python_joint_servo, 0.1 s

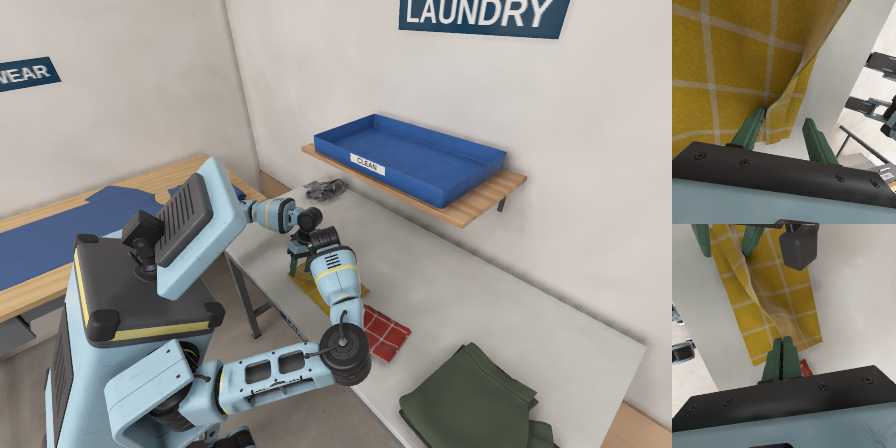R joints 130 33 -85 99 -91 80 -23, 572 -94 114, 25 22 -94, 97 -3 25, 2. L joints 122 16 -90 71 107 -101 -31, 537 74 29, -35 -2 -94, -94 -4 35, 55. Torso joints 316. Base. Camera 156 -709 860, 47 66 -59, 79 -61 -6
right.servo_j([2.266, 0.575, -1.488, 1.726, -1.592, 1.392, -0.399])
right.gripper.move(0.002)
left.servo_j([2.135, 0.272, -1.565, 1.232, 1.861, -1.754, -0.544])
left.gripper.move(0.055)
torso.move(0.316)
base.move(0.000, 0.000, 0.000)

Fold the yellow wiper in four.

right.servo_j([2.269, 0.576, -1.487, 1.727, -1.591, 1.394, -0.398])
right.gripper.move(0.000)
left.servo_j([2.152, 0.289, -1.588, 1.278, 1.885, -1.733, -0.519])
left.gripper.move(0.051)
torso.move(0.315)
